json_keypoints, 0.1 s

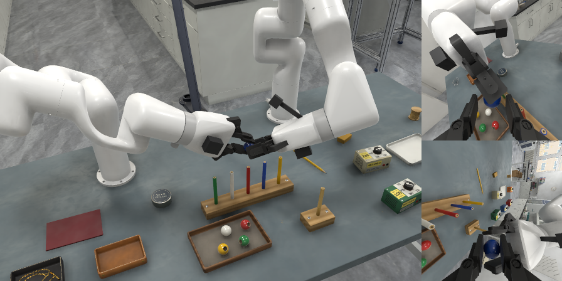R 389 -53 1088, 15 85 -50, 10 49 87, 27. L 416 -24 1078, -46 -79 -41, -70 61 -38, 46. Camera 1015 -427 1653, -72 33 -61, 45 89 -5
{"right": {"points": [371.6, -155.8, 1147.9, 386.9, -64.8, 1067.7, 391.8, -42.0, 1108.0]}, "left": {"points": [471.6, 70.5, 1127.2, 393.0, -3.8, 1065.7, 438.8, -43.7, 1090.4]}}

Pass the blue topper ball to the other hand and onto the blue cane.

{"right": {"points": [371.6, -155.9, 1148.3, 387.3, -62.8, 1071.8, 391.3, -44.2, 1104.6]}, "left": {"points": [471.5, 70.6, 1127.2, 402.8, -12.3, 1071.0, 429.0, -35.1, 1085.1]}}
